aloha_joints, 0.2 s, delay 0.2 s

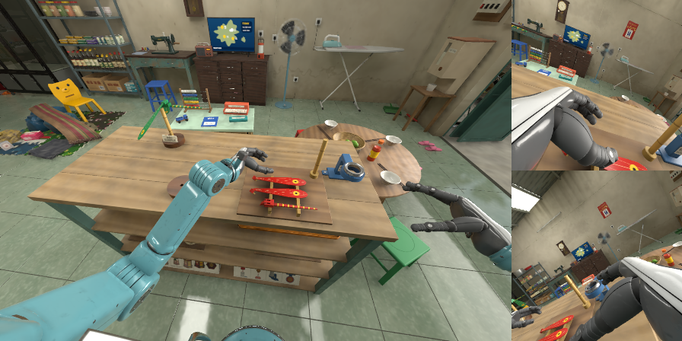R joints 0 24 34 116 95 -63 24, 449 -317 152, 28 94 -21, 96 -26 9, 96, tips 15 -12 123, 21 106 124, 4 106 125. L joints 31 13 -26 111 15 -58 82, 588 45 112, 35 -81 -47, -91 -41 3, 53, tips 15 -10 124, 24 -78 126, 6 -78 125. Torso joints 269. Base. Head 9 44. Camera 165 13 487, 71 11 -70, 15 -99 0
[0.543, 0.225, -0.446, 1.935, 0.265, -1.008, 1.433, 0.55, 0.015, -0.010, 0.124, 0.024, -0.078, 0.126, 0.006, -0.078, 0.125, -0.008, 0.427, 0.598, 2.019, 1.661, -1.107, 0.426, 1.00, 0.015, -0.012, 0.123, 0.021, 0.106, 0.124, 0.004, 0.106, 0.125, 0.269, 0.000, 0.000, 0.000, 0.156, 0.769]

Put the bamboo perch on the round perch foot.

[0.913, 0.205, -0.684, 1.625, 0.480, -0.980, 1.378, 0.39, 0.015, -0.017, 0.124, 0.024, -0.075, 0.126, 0.006, -0.075, 0.125, -0.008, 0.426, 0.598, 2.017, 1.662, -1.107, 0.423, 1.00, 0.015, -0.012, 0.123, 0.021, 0.106, 0.124, 0.004, 0.106, 0.125, 0.270, 0.000, 0.000, 0.000, 0.156, 0.769]
